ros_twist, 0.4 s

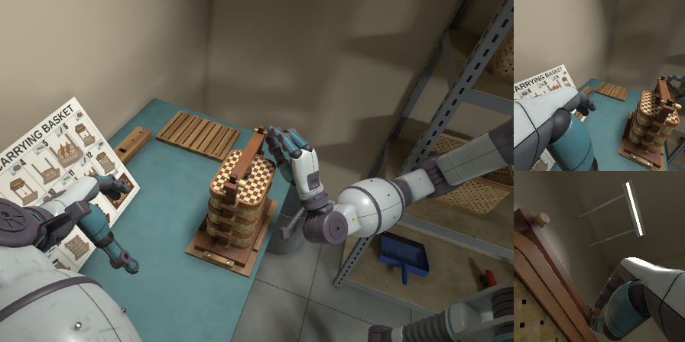R 563 -213 271, 80 -59 10, -6 8 99, 3, tips 21 41 153, 24 74 156, 9 55 84. L 742 134 256, -47 -35 -81, -61 80 0, 119, tips 21 26 145, 30 -142 146, 5 -143 148. Base. Camera 487 456 795, 10 -71 -69, -95 -28 15

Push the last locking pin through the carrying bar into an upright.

right_twist: {linear: {x: 0.000, y: 0.000, z: 0.000}, angular: {x: 0.00, y: 0.00, z: 0.00}}
right_gripper: {position: 0.006}
right_thumb: {thumb_x: 0.002, thumb_y: -0.010, thumb_z: 0.001}
right_index: {index_x: -0.001, index_y: 0.011, index_z: 0.001}
right_middle: {middle_x: 0.000, middle_y: 0.000, middle_z: 0.000}
left_twist: {linear: {x: 0.000, y: 0.000, z: 0.000}, angular: {x: 0.00, y: 0.00, z: 0.00}}
left_gripper: {position: 0.119}
left_thumb: {thumb_x: 0.000, thumb_y: 0.000, thumb_z: 0.000}
left_index: {index_x: 0.000, index_y: 0.000, index_z: 0.000}
left_middle: {middle_x: 0.000, middle_y: 0.000, middle_z: 0.000}
cmd_vel: {linear: {x: 0.000, y: 0.000}, angular: {z: 0.000}}
